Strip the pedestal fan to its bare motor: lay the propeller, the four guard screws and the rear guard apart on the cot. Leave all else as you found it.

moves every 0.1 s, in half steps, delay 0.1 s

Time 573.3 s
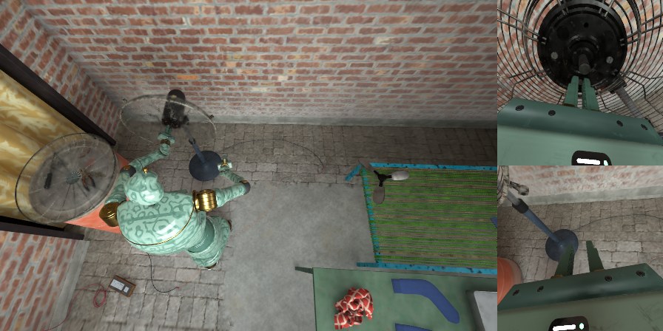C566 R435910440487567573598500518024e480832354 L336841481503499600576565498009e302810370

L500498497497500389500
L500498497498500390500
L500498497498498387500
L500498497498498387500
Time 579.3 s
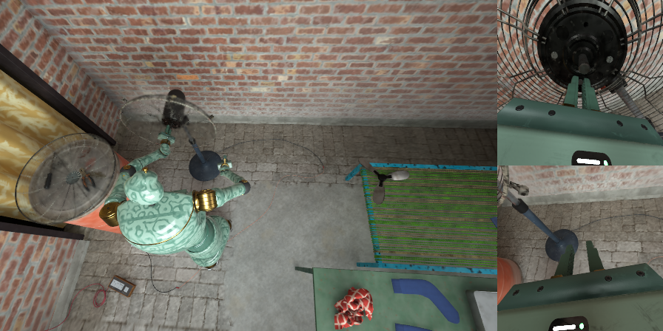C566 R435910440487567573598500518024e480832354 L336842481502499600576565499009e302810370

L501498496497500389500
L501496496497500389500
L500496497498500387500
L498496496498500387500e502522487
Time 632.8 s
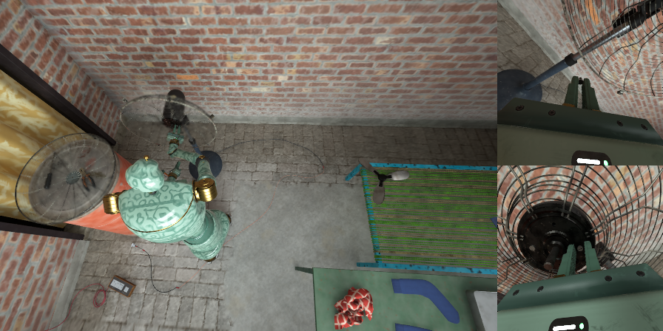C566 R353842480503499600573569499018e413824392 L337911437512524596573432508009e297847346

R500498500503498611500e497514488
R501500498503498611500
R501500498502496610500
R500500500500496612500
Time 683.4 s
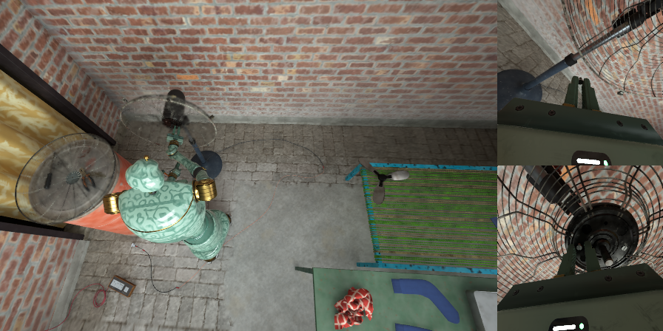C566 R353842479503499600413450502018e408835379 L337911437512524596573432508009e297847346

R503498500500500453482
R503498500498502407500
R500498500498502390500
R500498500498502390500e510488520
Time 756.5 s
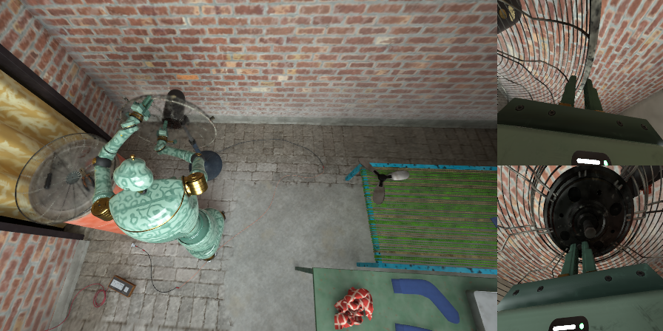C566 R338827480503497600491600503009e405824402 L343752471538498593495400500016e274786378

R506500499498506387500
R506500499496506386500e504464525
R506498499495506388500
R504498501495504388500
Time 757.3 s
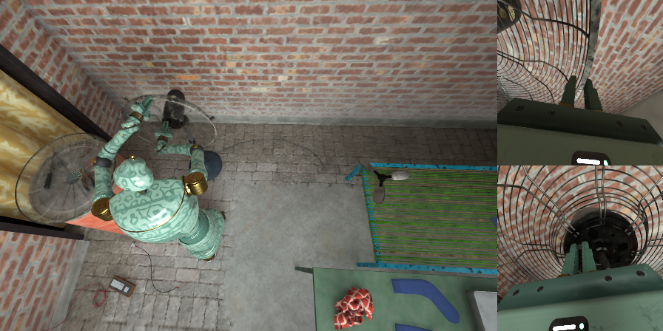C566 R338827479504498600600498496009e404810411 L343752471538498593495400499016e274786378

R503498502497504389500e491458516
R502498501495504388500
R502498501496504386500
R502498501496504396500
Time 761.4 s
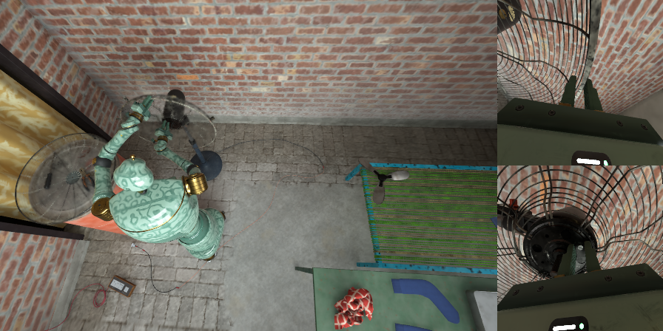C566 R338827480504497600450413500018e396837384 L343752471538498593495400499016e273786378

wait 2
R500498497499502454482
R500498497498504407500e515488523
R501498498498504390500
R501500498497504389500
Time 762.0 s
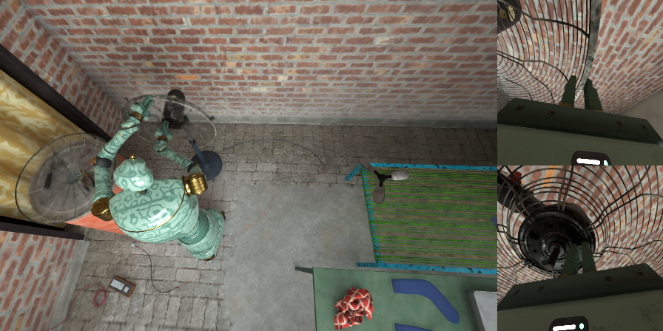C566 R338827479504497600412452502009e398836388 L343752471538498593495400499016e273786378

R501500498497504389500e517484527
R503500500497504389500
R503500500497506389500
R503500500497506389500e512480528
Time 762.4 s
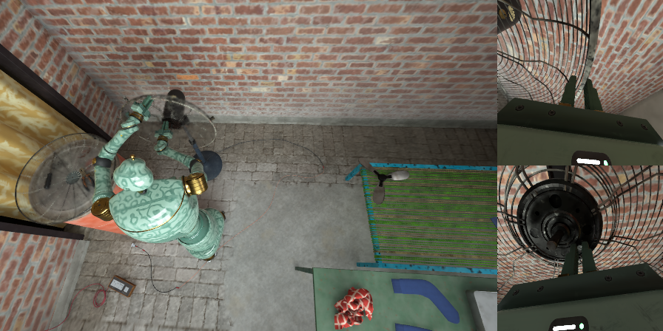C566 R338827479504497600406533504009e402832393 L343752470538497593495400499016e273786378

R503500500494506389500
R503500500494506389500
R503500500497504389500e511474525
R503500500497504389500
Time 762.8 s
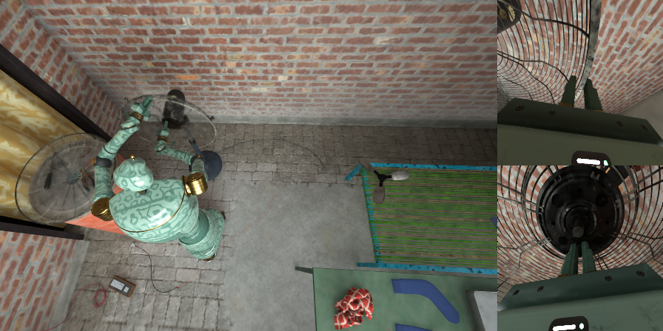C566 R338827479504498600452588504009e403829398 L343752470538497593495400499016e273786378

R506500499497504389500
R506500499497506389500e506470526
R504500501497506389500
R504500501497506389500
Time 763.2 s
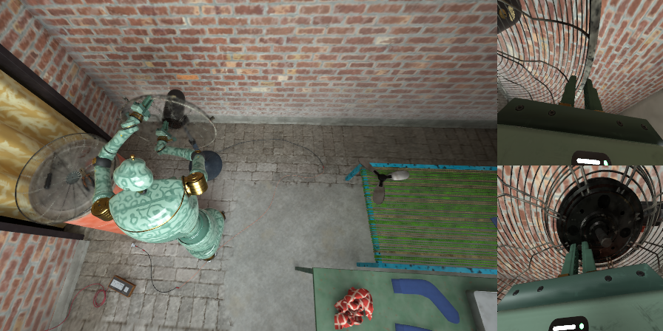C566 R338827479504497600533594501009e405823403 L343752470538497593495400499016e273786378

R504500501496506390500e502466521
R504500501494506389500
R504500501495504388500
R504500501497504389500
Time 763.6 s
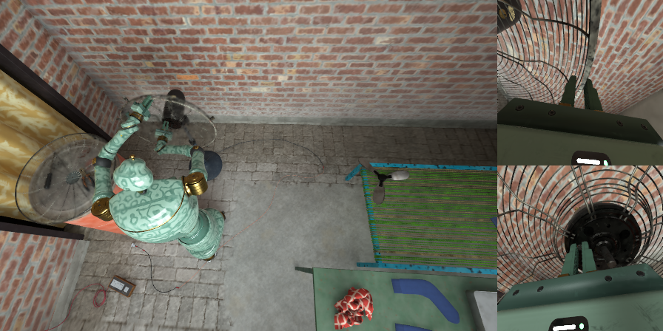C566 R338827479504498600596529497009e405814409 L343752470538497593495400499016e273786378

R504500501497506389500e493460517
R504500501497506389500
R503500502496504390500
R503500502496504390500
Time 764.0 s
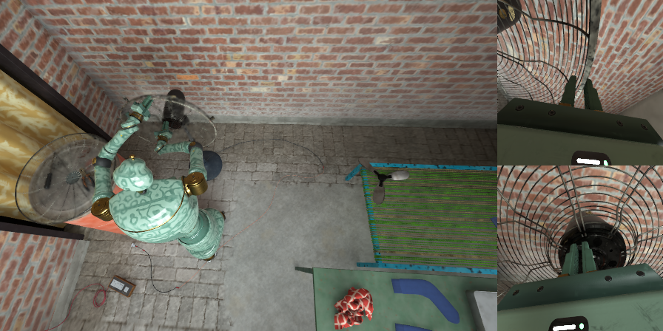C566 R338827479504497600585448495009e404806412 L343752470538497593495400499016e273786378

R503500502497506389500e486458512
R503500502496506396500
R503500502495504435500
hold
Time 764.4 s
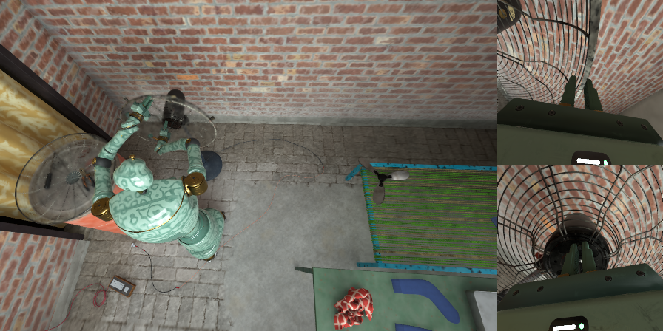C566 R338827479504497600532405495009e401799414 L343752470538497593495400499016e273786378

R503500502500500497500
hold
hold
R503500502499498549510
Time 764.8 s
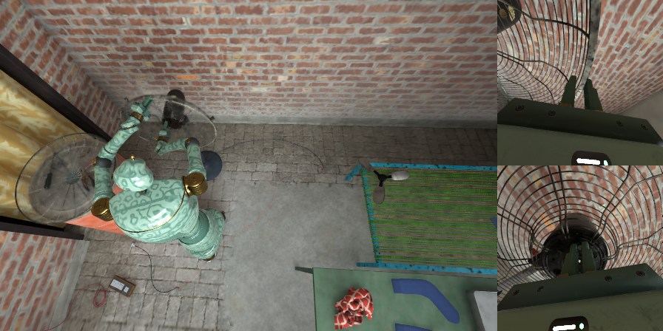C566 R338827479504496600530405495009e401799414 L343752470538498593495400499016e273786378

R503500502501498594509
R500498500502496613500
R498498496505496612500e509536487
R498498496505496612500
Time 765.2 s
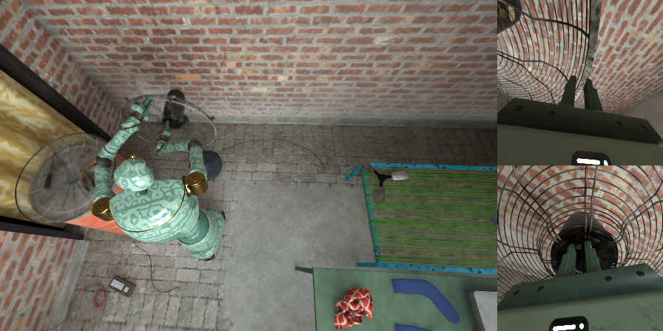C566 R338827479504498600588452495018e404806412 L343752471538498593495400499016e274786378

R500498497506496611500
R501498498504496610500
R500498497503496611500e503532485
R500498497505496612500
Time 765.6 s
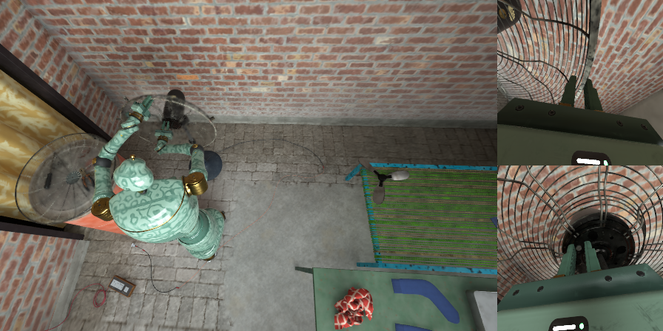C566 R338827479504498600594533497018e405814409 L343752471538498593495400499016e273786378

R500498497506496611500
R500500497504496610500
R500498497504496610500e497528480
R500498497503496611500
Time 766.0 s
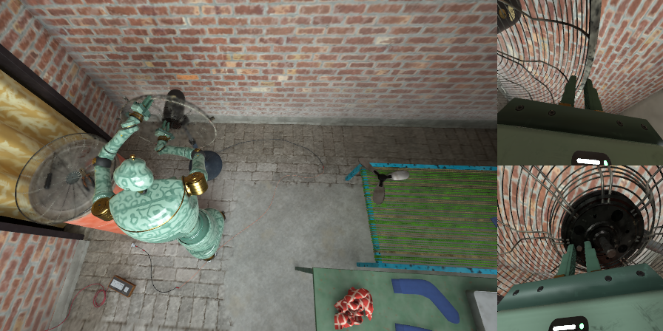C566 R338827479504498600539592501018e405821404 L343752471538498593495400499016e273786378

R500498497503496611500
R500498497504496610500
R500498497505496612500e492524477
R500500497505496612500
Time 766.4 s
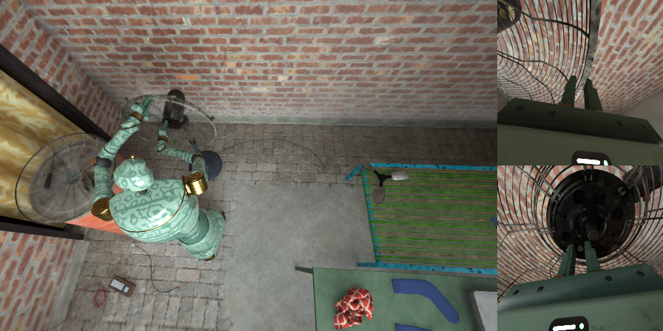C566 R338827479504498600467594503018e404827400 L343752471538498593495400499016e273786378

R500498497504496610500
R500498497504496610500e489522477
R498498499505496612500
R498500499503496611500
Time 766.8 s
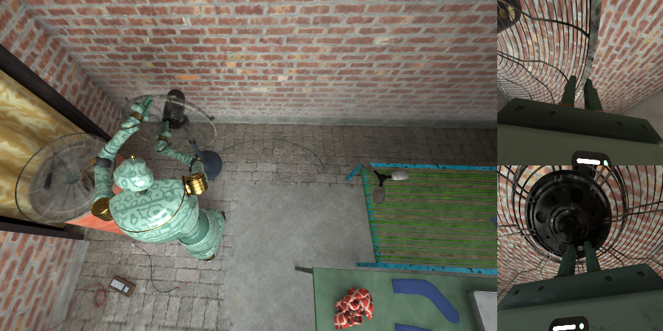C566 R338827479504497600404528505018e401833393 L343752470538498593495400499016e273786378

R500498497503496611500
R500496497505496612500e488514476
R500498497506496611500
R500498497504496610500
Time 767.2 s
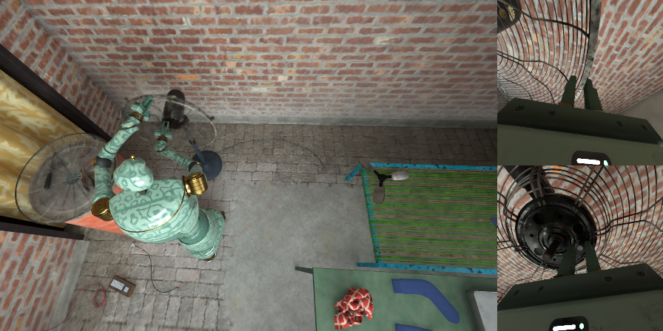C566 R338827479504497600415447502018e398836387 L343752471538498593495400499016e273786378

R500498497505496602500
R500498497503498564500e493504490
R501500498501498523500
hold
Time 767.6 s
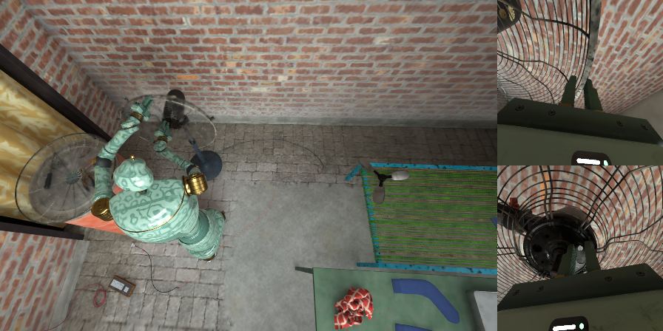C566 R338827479504497600450413500018e396837384 L343752471538498593495400499016e273786378

hold
R500498497500502453482
R500498497497504406500
R500498500497504389500e516486526
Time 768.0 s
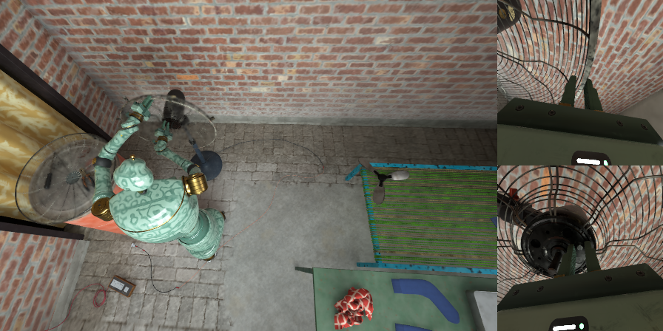C566 R338827479504497600431427501009e397837385 L343752470538497593495400499016e273786378

R500498500497504389500
R500498500497504389500e516482529
R503498500497504389500
R503500500497504389500
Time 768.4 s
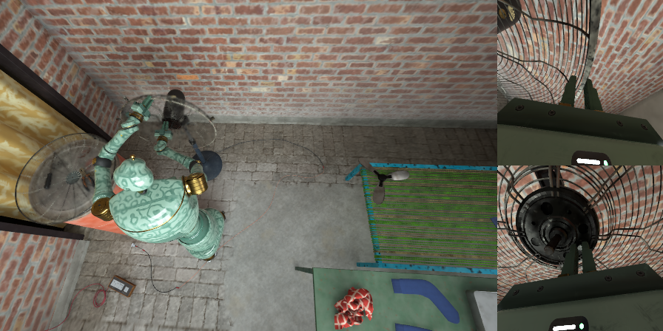C566 R338827479504497600401513504009e401833392 L343752471538498593495400499016e273786378

R503500500497504389500e512478528
R502500501497506389500
R502500501497504389500
R502500501497504389500e512474528
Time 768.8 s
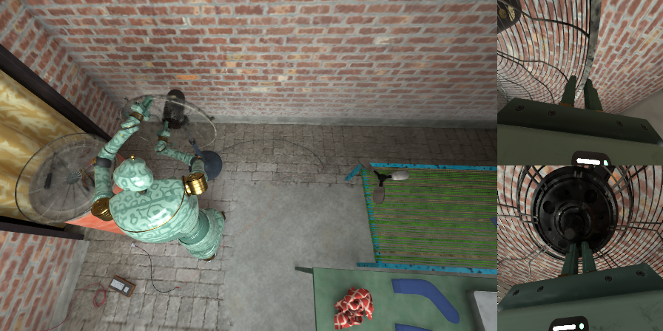C566 R338827479504497600443582505009e403829397 L343752470538497593495400499016e273786378

R503500500497506389500
R503500500497506389500
R502500501494504389500e507470527
R502500501494504389500
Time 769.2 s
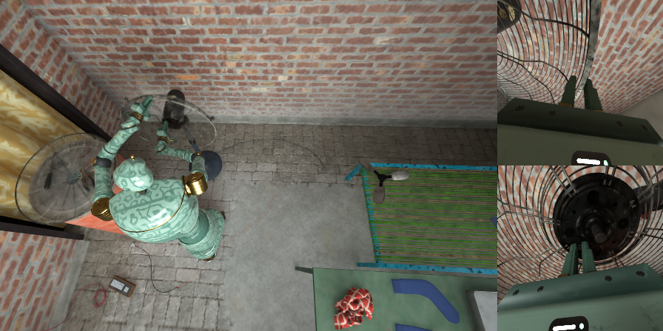C566 R338827479504497600523597502009e405823403 L343752470538497593495400499016e273786378

R502500501497504389500
R503500502497504389500e501464523
R503500502497506389500
R503500502497506389500
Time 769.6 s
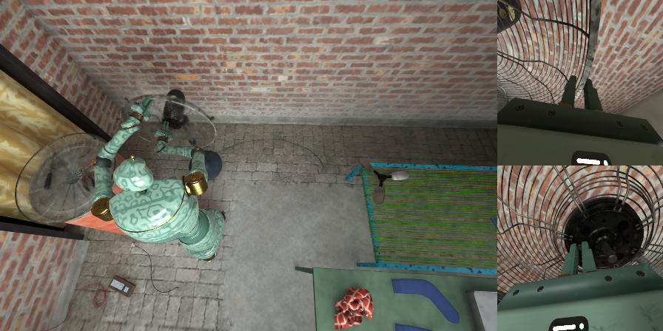C566 R338827479504497600588548498008e405816407 L343752470538498593495400499016e273786378

R503500502496504390500e497462520
R503500502494504389500
R503500502497504389500
R503500502497504389500
